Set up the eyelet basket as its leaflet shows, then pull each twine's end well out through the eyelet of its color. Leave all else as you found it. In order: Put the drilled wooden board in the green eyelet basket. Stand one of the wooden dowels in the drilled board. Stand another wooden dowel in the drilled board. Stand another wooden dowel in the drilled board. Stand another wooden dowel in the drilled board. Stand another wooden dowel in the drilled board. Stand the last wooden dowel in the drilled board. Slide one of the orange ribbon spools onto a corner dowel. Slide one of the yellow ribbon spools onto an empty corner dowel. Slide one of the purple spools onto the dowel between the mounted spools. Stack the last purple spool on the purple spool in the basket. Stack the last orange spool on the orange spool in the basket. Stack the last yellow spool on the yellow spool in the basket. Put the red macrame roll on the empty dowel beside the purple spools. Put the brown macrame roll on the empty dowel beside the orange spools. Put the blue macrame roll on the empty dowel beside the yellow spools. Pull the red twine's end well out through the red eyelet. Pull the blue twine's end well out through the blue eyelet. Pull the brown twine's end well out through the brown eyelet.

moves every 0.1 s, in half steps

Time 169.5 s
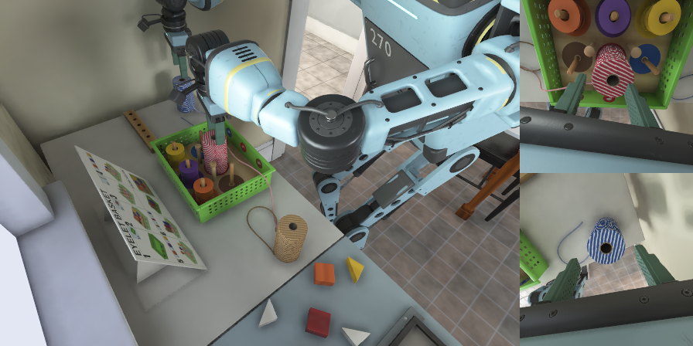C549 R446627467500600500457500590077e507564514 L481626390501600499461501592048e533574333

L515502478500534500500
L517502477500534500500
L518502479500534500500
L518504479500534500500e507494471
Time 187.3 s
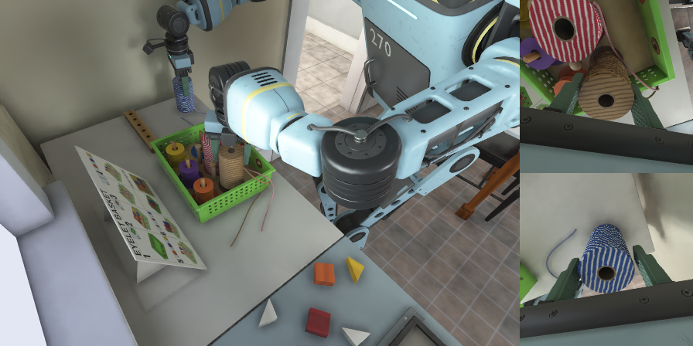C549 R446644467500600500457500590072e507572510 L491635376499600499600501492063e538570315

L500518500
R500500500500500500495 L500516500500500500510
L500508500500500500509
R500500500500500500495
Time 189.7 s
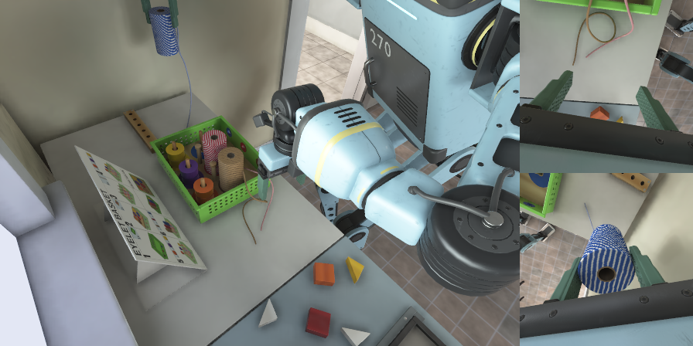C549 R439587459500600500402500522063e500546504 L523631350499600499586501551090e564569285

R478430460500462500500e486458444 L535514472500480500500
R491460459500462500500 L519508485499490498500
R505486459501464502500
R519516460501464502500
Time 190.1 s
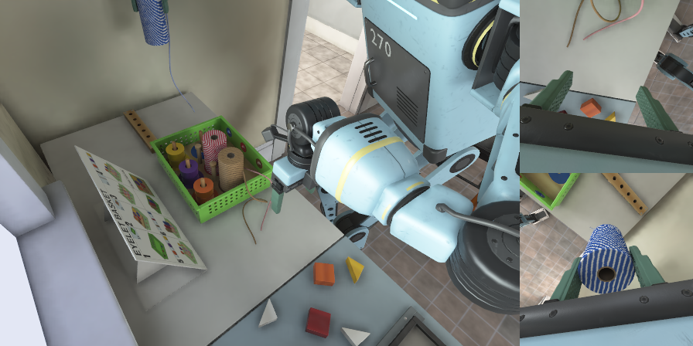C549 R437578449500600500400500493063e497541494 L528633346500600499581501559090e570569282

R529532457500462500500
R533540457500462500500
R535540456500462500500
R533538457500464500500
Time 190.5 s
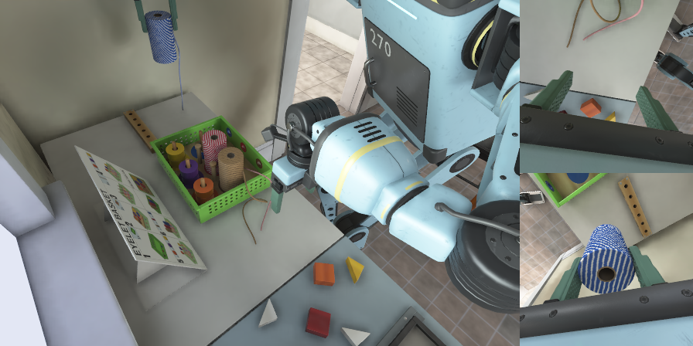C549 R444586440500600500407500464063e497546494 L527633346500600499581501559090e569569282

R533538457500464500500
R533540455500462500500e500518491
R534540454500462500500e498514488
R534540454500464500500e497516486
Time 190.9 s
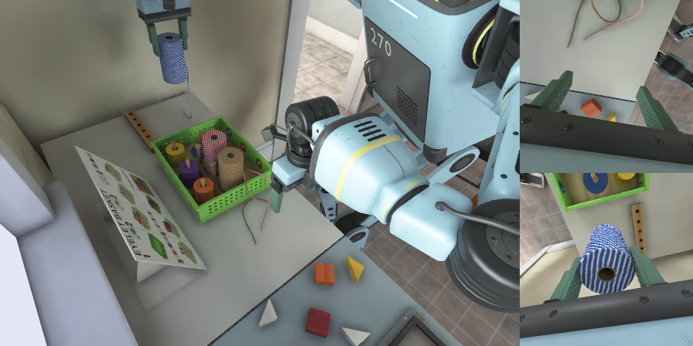C549 R451595430500600500421500439063e497550492 L527632346500600498581501559090e569569282

R533540457500464500500e498522483
R533538457500462500500e497518481
R533538457500462500500
R533540457500464500500
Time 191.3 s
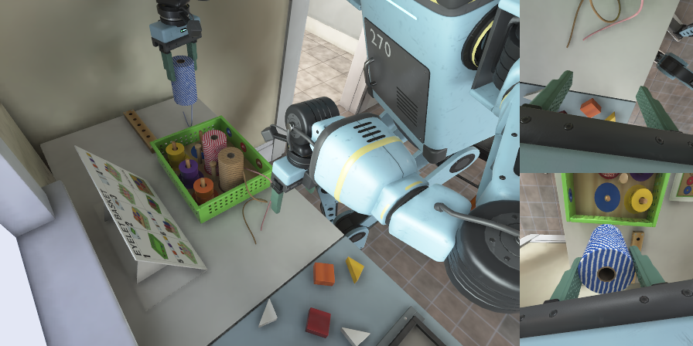C549 R459605420500600500442500419063e496555488 L528633346500600499581501559090e569570282

R533536455500464500500
R533540457500464500500
R532536458500464500500
R526528468500472500500
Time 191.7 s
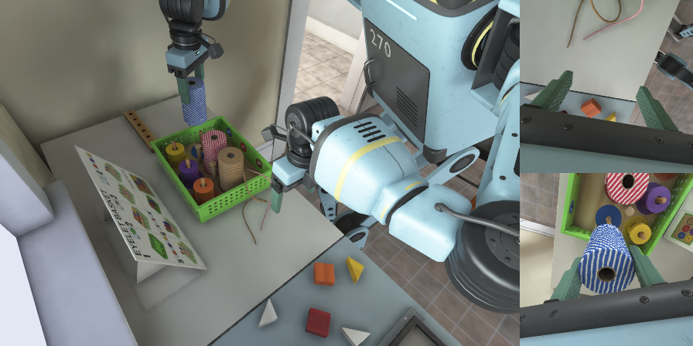C549 R466614411500600500466500406063e496559482 L527632346500600499581501559090e569570282

R517518477500482500500
R508508489500490500500
R503502496
hold
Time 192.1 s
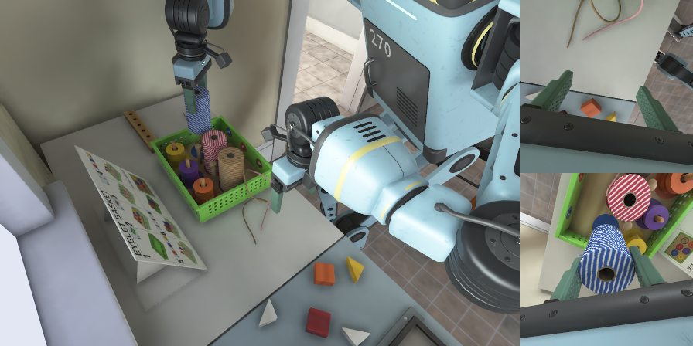C549 R468617407500600500475500403063e496561480 L527633346500600499581501559090e569570282

hold
R501508502 L496506502500506500495
R502518504 L493512504500514500500
R499524503 L488520507500522500495
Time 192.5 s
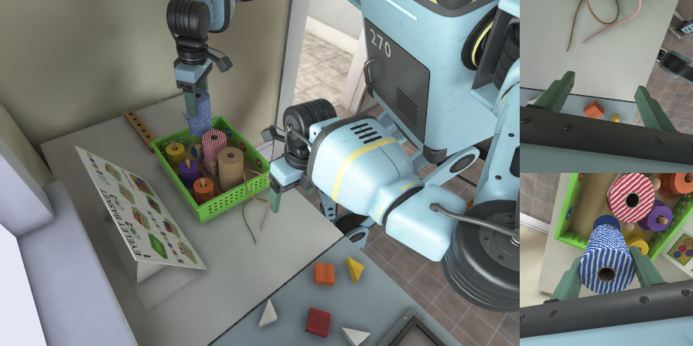C549 R469620408500600500475500403063e496562480 L526634346500600498585501553080e569570282

R498524501 L484524509500530500500
R500536500 L484528509500534500495
R502548499 L482530510500534500500
R500556500e506520494 L482530510500534500495
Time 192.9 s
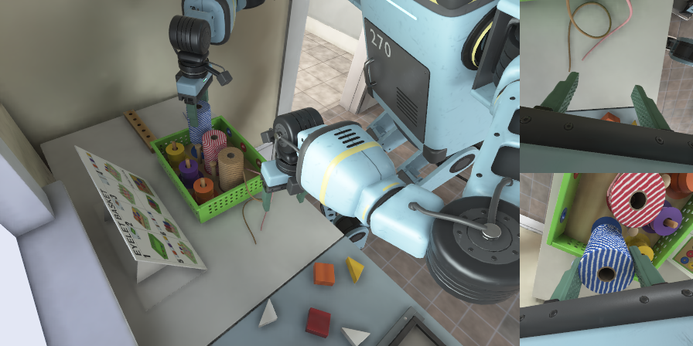C549 R469629408500600500475500403063e497567479 L522641348499600499595501530070e566573285

R500554500e505518493 L482528510500536500500
R500540500 L482528510500536500495
R503530501 L482530510500534500500
R497516499 L481528508501534502495
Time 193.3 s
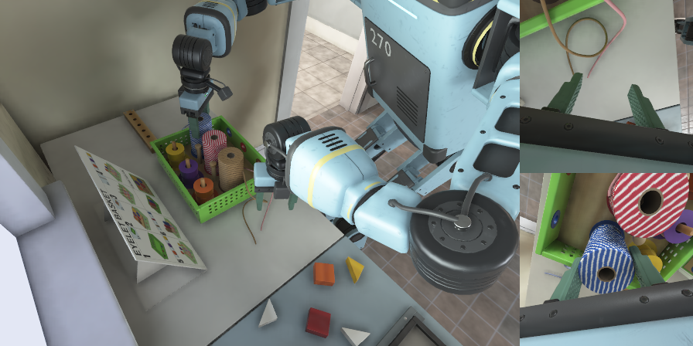C549 R469638408500600500475500403063e498570478 L518647351499600499600501503060e562574289

R499516498500500500510 L482528510500534500500
R502508499500500500509 L482528510500534500495
L482530510500534500500
L486534508500528500495e485506515
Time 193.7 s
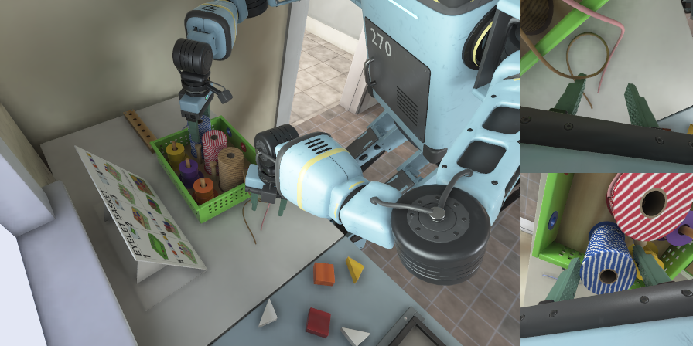C549 R469639408500600500475500403072e498571478 L515654353499600499597501477050e559577292

L489536506500520500500
L495534503500510500495
R500496500 L498532501
R500480500 L500526500501500502495
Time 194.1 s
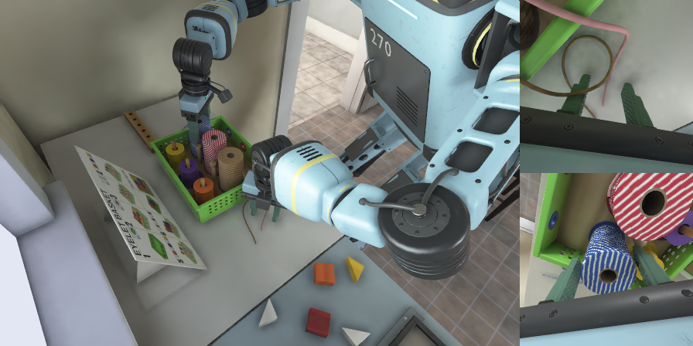C549 R469639408500600500475500403072e498571478 L513662353499600499595501470040e557579295

R499460503500502500500 L500518500
R494442515500506500500 L502508499500500500495
R488438532500514500518 L501508497
R477458554500524500500 L497508499501500502495
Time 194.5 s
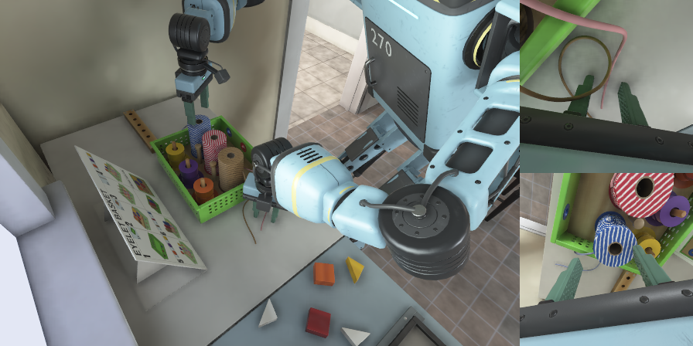C549 R467626413499600500468500405072e497566482 L514662353500600500595500470032e557580295

R469488574500534500500e505486556
R465502583499538498500 L494508501499498503495
R465506583499536498500
R465514583500536500500 L494508501501500502495
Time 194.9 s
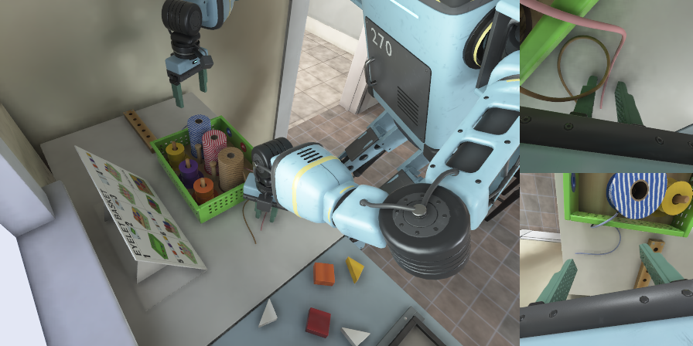C549 R460627431500600500443500418090e499565495 L514662353500600499595500470023e558580295

R464520581500538500500
R467526582502538499500 L496508500499498503496
R467528577502534499500
R473522560500526500500e511500528
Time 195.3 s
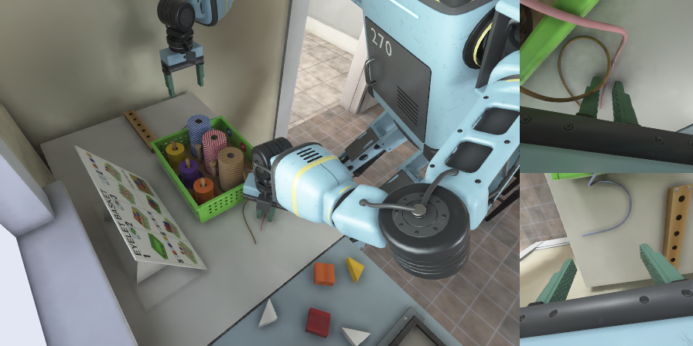C549 R453632448500600500423500437090e503567504 L514662353500600499595500470019e557580295

R483516541500518500500
R491506521500510500500
hold
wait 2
L496504500
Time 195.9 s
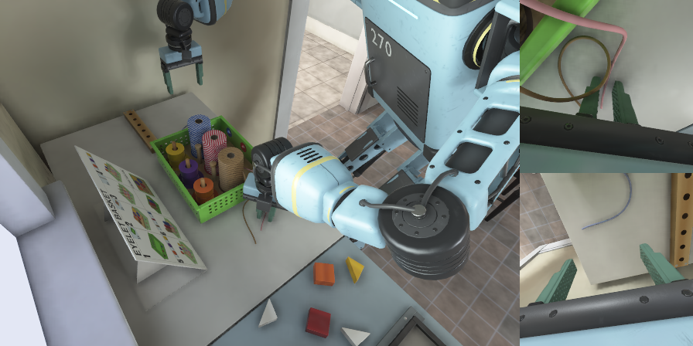C549 R451633452500600500419500442090e504567507 L514662353500600499595500470019e557580295

L496500500501500502481
R497500499
hold
R500500500
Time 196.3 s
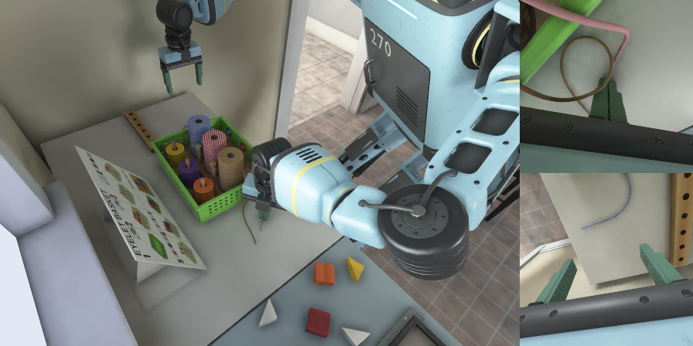C549 R451633452500600500419500442090e504567507 L513662353499600500595501470000e557580295

L500496500500498500500
L500480500500494500500
L500462500500490500500
L500446500500486500500
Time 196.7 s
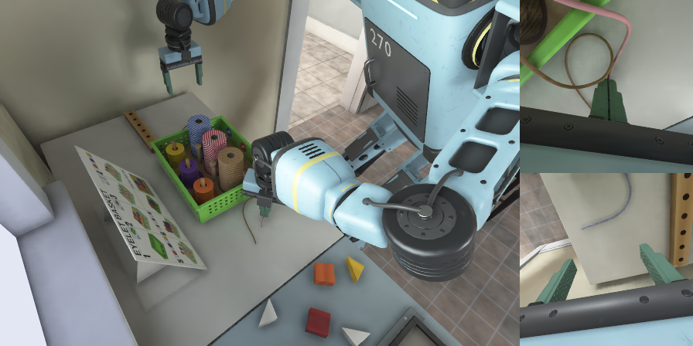C549 R451633452500600500419500442090e504567507 L514656353499600500597501475000e558578294

L500438500500484500500
L500436500500484500500e498468488
L500436500500482500500
L504444503500474500500
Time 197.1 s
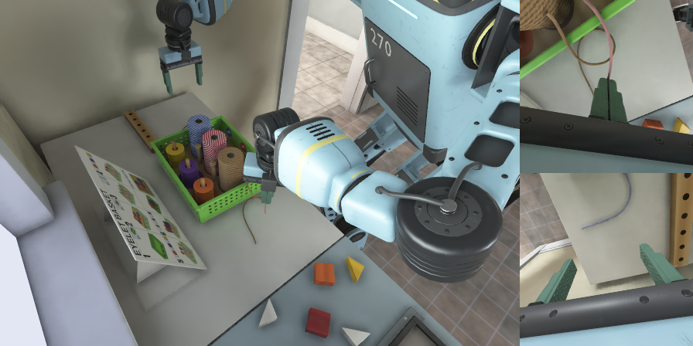C549 R451633452500600500419500442090e504566507 L514642353499600500599501489000e558572291

L505456504503468501500
L504468503503466501500
L505478504503464501500
L506482506503462501500
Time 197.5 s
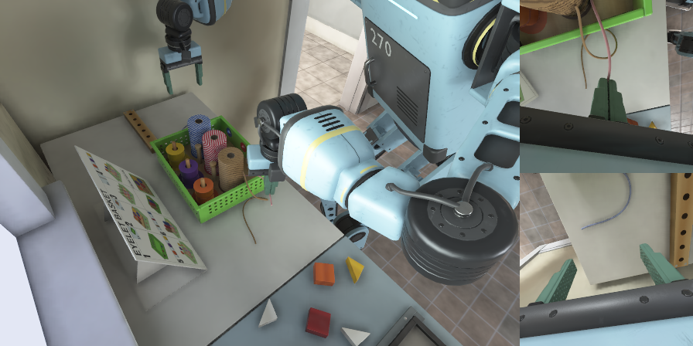C549 R451634452500600500419500442090e504567507 L515636354498600501599502517000e559570290

L507480505503464501500
L506480503503464501500
L505480504504464500500e503494494
L505482504504464500500e503492494
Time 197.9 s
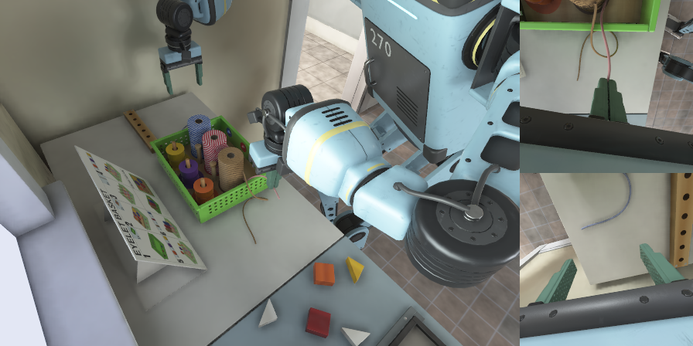C549 R451634452500600500419500442090e504567507 L516631355497600503590501544000e560570289

L505482504503462501500
L507484508503462501500
L506492511504464503500
L506502515502464504500
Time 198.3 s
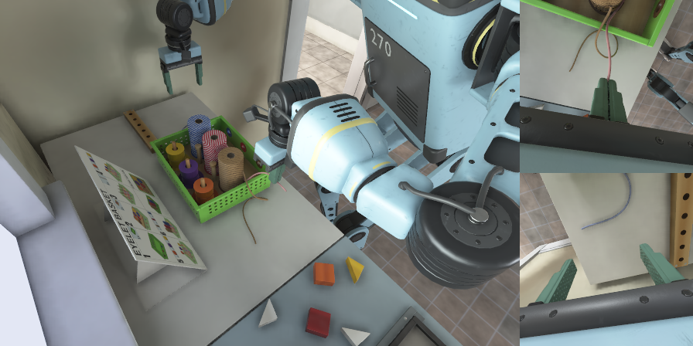C549 R451633452500600500419500442090e504567507 L517628357494600504574501567000e560570288

L506510519501464502500
L505514522501464502500
L506516524502462504500
L508518523502462504500
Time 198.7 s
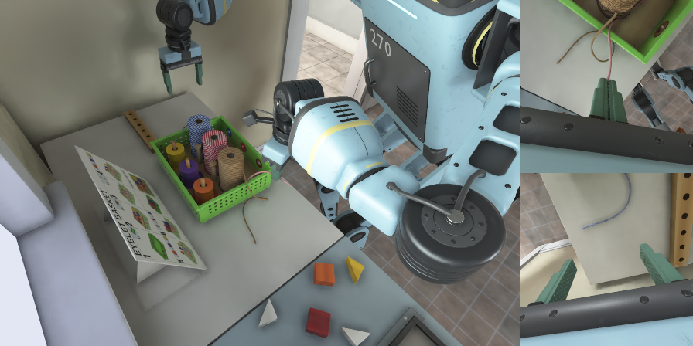C549 R451634452500600500419500442090e504567507 L519632362492600503552502586000e559574291

L508518523501464502500
L506516524501464502500e489518517
L504516525502462504500e491516516
L502516524502462504500
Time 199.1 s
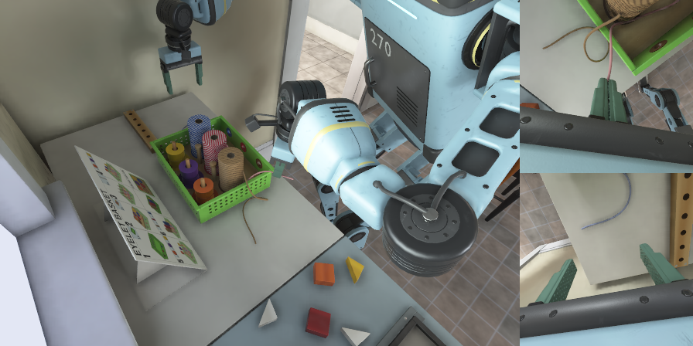C549 R451633452500600500419500442090e504567507 L520635367489599501525501597000e557579295

L496514527502464504500
L483508536500464504500
L469504544498464505500
L456500549498464505500
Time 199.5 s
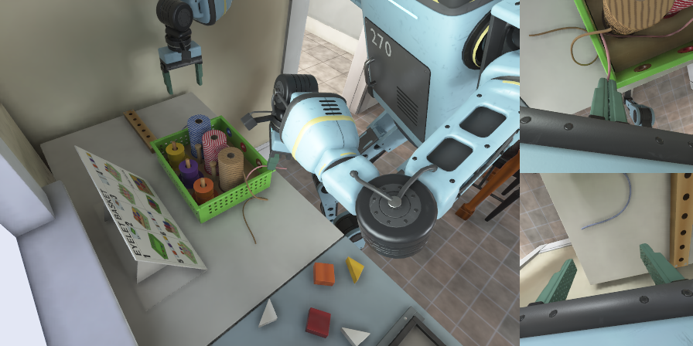C549 R451633452500600500419500442090e504567507 L515637376486599497497502600000e552584303

L452498551499464507500
L451496552498464508500
L452496554498464508500
L452496554499464507500e465500569
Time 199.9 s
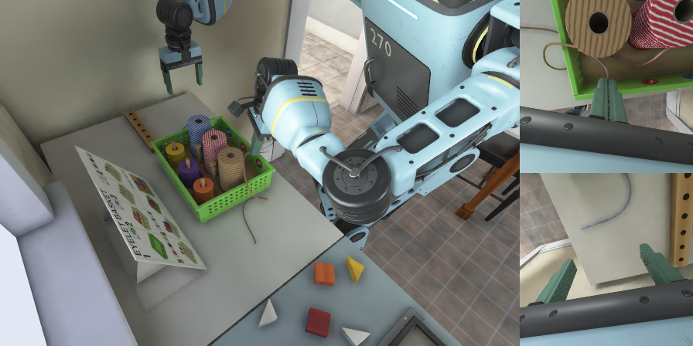C549 R451633452500600500419500442090e504567507 L504636388482598492469503595000e544587318

L451498552499464507500
L451496552499466507500
L454496550499468507500
L464496538498474505500
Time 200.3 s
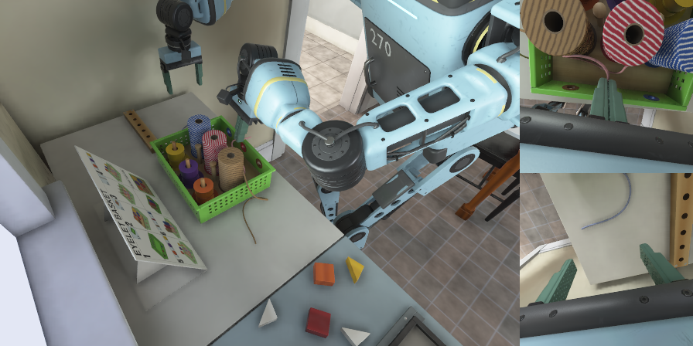C549 R451633452500600500419500442090e504567507 L494636399481597486446502584000e538587335

L475498525500482504500
L489500513499490503500
L497500504
hold
hold
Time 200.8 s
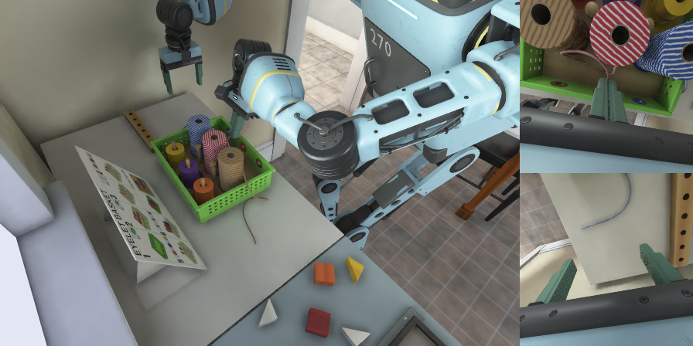C549 R451633452500600500419500442090e504567507 L492635401481597484441502580000e536586340

L491512491504502498500
L484524484504502495500
L490534485
L497540495501500497500
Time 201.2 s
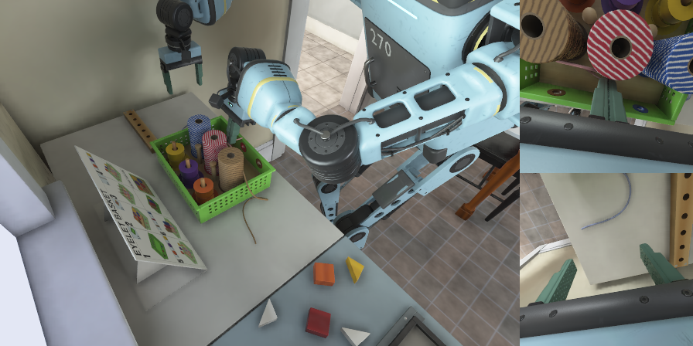C549 R451633452500600500419500442090e504567507 L489640399482597486441501581000e537588339

L500540500502500499500
L502532504502500499500e505508502
L510522506504500495500
L515510510508500489500
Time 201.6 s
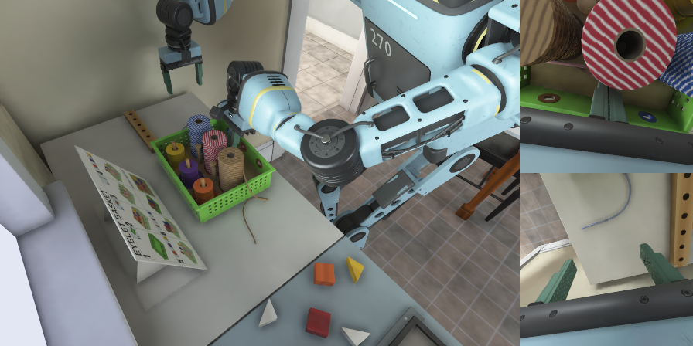C549 R451633452500600500419500442090e504566507 L490647399485598488441501581000e539590340

L518508513512500484500
L519510515515500481500
L518512513513500482500
L513508511510500485500
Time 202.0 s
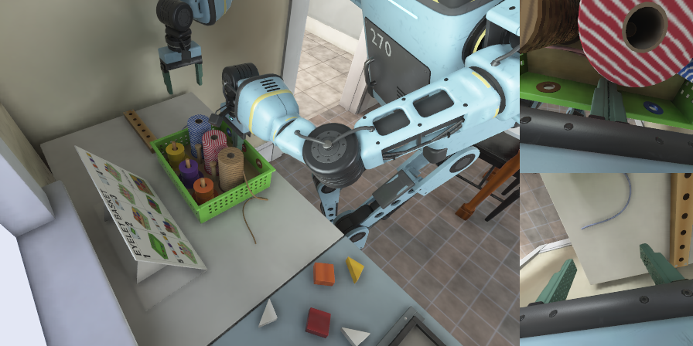C549 R451634452500600500419500442090e504567507 L494649402498600497441501581000e540593340

L506504506
L502500504
L501500502502500499500
hold
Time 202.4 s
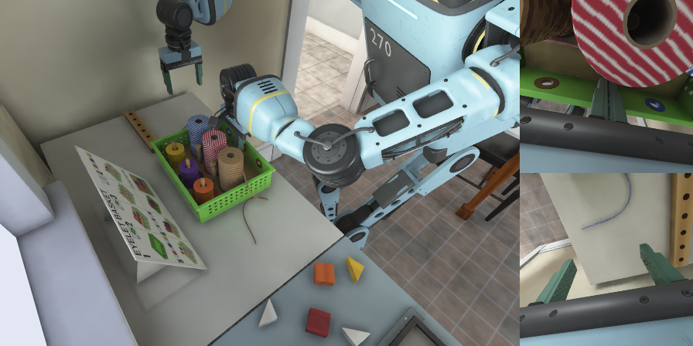C549 R451633452500600500419500442090e504567507 L495649403501600500441501581000e540593341

hold
L502500499500500500514
hold
hold
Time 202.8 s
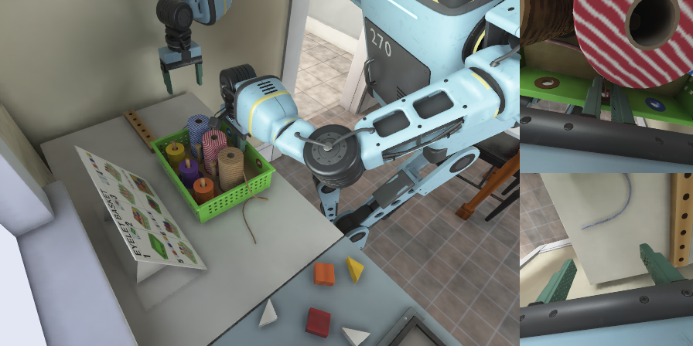C549 R451633452500600500419500442090e504567507 L495649403501600500441501581014e541593341

hold
L499496498
L497482499
L500464500498500501500
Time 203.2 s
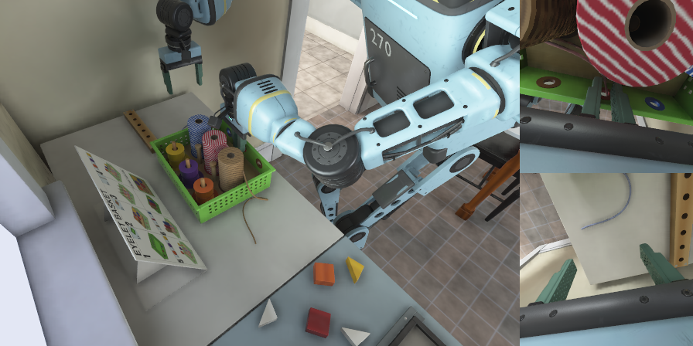C549 R451634452500600500419500442090e504567507 L495648403501600500441501581014e540593340

L509450509496500505500
L523450517492500511530e488482499
L539474529487500518500
L545504533484500520500
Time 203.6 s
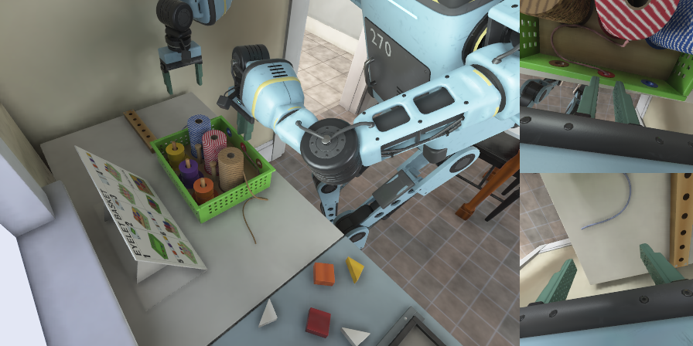C549 R451634452500600500419500442090e504567507 L500639406493600494441501581029e538590341

L528526521491500512500
L504534503
L495524496498500501500
hold
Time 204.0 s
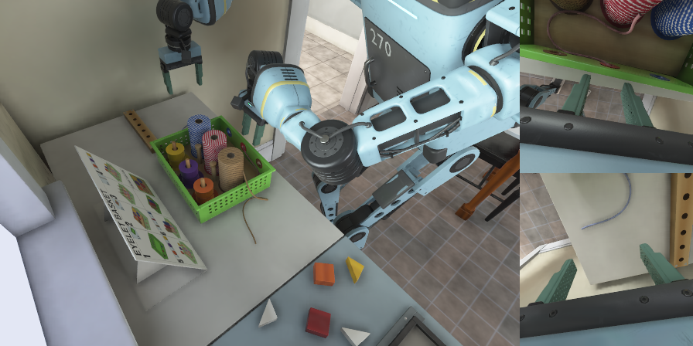C549 R451634452500600500419500442090e504567507 L503645409487599489441501581044e540593343

hold
hold
L494512506
L489524508
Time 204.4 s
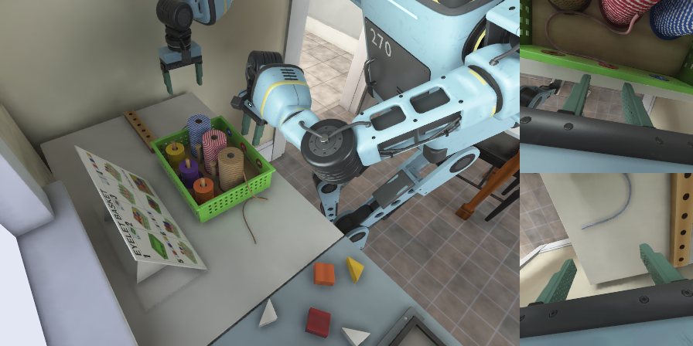C549 R451633452500600500419500442090e504567507 L503645409487599489441501581044e540593344

L489534506
L489538501
L493538499
L496532497
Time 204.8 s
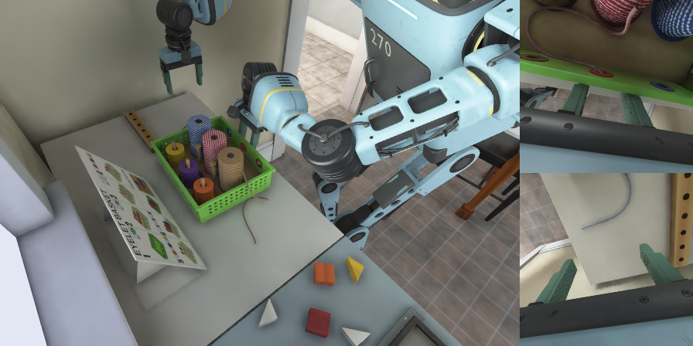C549 R451633452500600500419500442090e504567507 L500653410487599489441502581044e541595346

L496518497
hold
hold
L503498501502500499460
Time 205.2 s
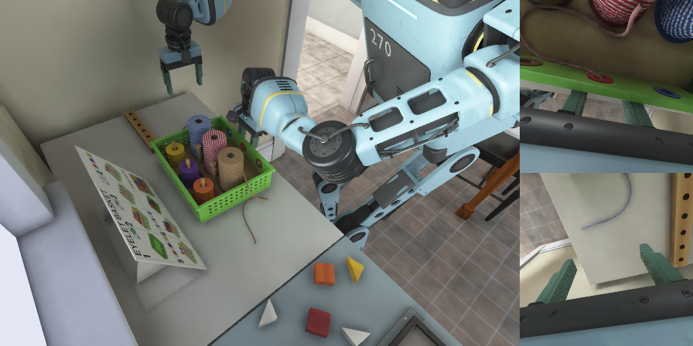C549 R451633452500600500419500442090e504567507 L500656410487599489441501581044e542596347

L502500499502500499460
L500500500500500500464
hold
hold
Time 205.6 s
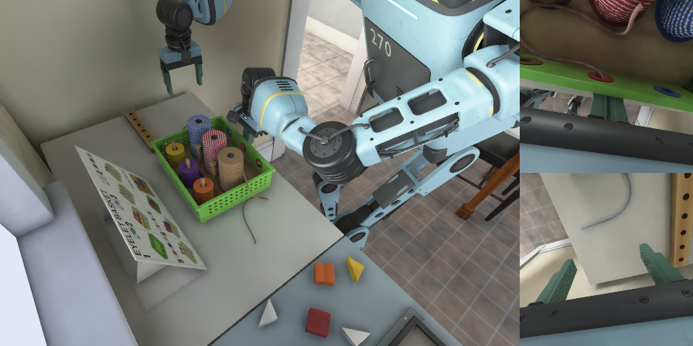C549 R451633452500600500419500442090e504567507 L500656410487599490441501581000e542596346

hold
L503500501
L515496510504500495500e498498501
L531492524509500488500e501502502
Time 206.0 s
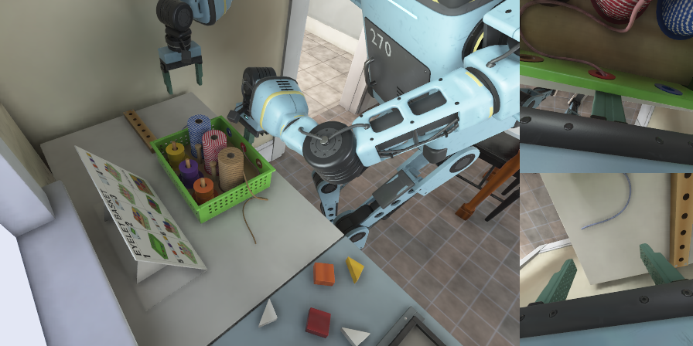C549 R451633452500600500419500442090e504567507 L502655411489599491441501581000e542596346

L546490534513500482500e506510506
L558492539515500478500e511516508
L566496542518500474500e517522507
L572502545520500471500e522526506
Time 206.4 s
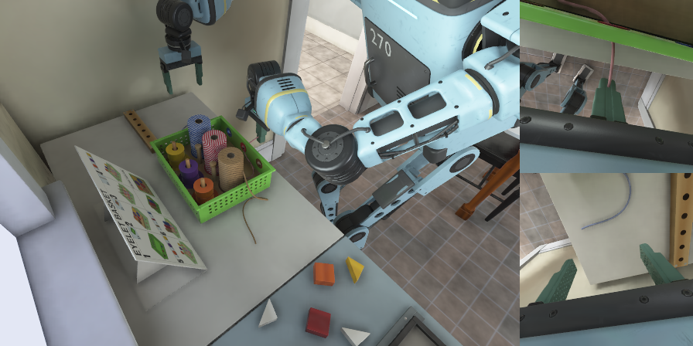C549 R451633452500600500419500442090e504567507 L514653419505600502441501581000e544599348

L574508544522500470500
L570508542521500472500
L556506531517500477500
L539504522511500483530
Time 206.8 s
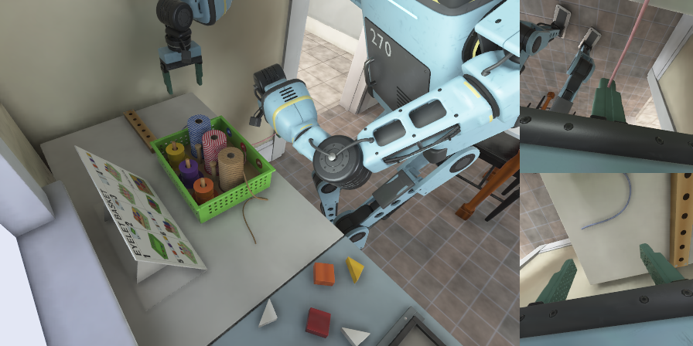C549 R451633452500600500419500442090e504567507 L528655428525595517442501581000e550606349

L520502512506500490500
hold
hold
hold
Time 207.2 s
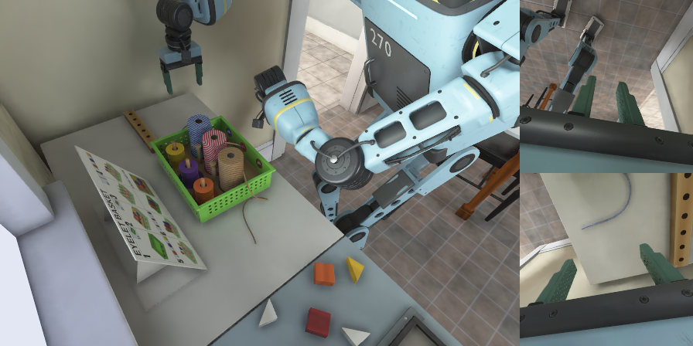C549 R451633452500600500419500442090e504567507 L531655429529594520442501581030e551607350

hold
hold
hold
hold
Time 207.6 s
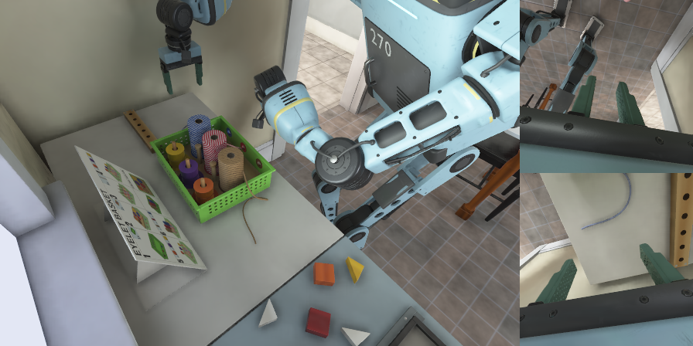C549 R451633452500600500419500442090e504567507 L531655429529594520442501581030e551607350

hold
hold
hold
hold
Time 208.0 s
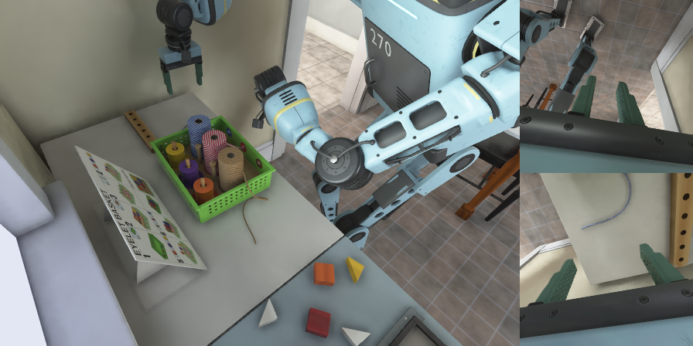C549 R451633452500600500419500442090e504567507 L531655429529594520442501581030e551607350

hold
hold
hold
hold
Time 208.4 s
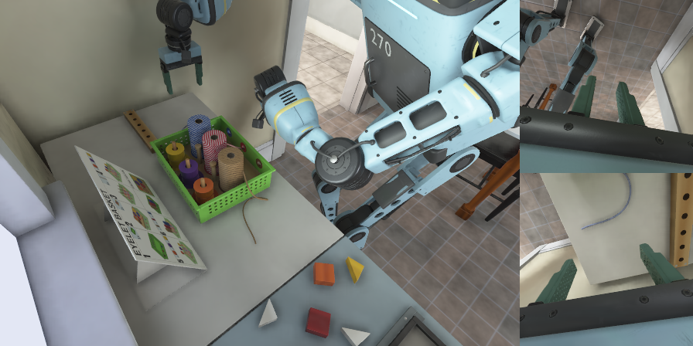C549 R451633452500600500419500442090e504567507 L531655429529594520442501581030e551607350

hold
hold
hold
hold
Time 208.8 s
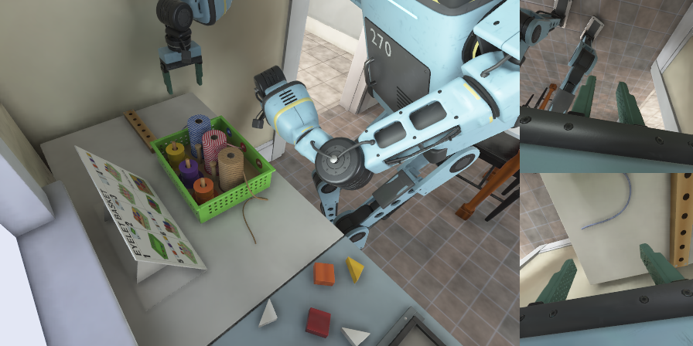C549 R451633452500600500419500442090e504567507 L531655429529594520442501581030e551607350

hold
hold
hold
hold
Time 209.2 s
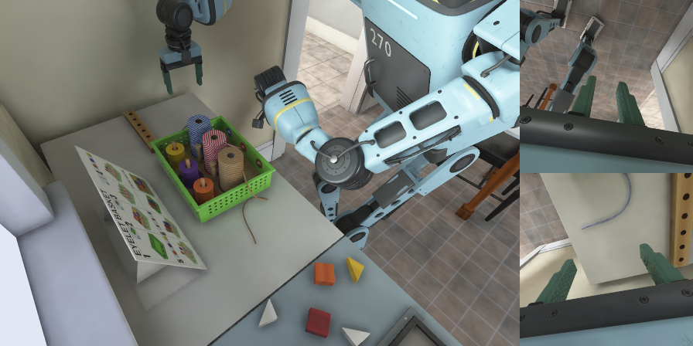C549 R451633452500600500419500442090e504567507 L531655429529594520442501581030e551607350

hold
hold
hold
hold
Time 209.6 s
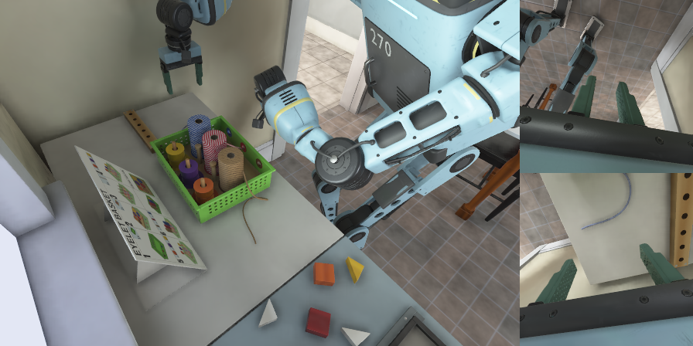C549 R451633452500600500419500442090e504567507 L531655429529594520442501581030e551607350

hold
hold
hold
hold
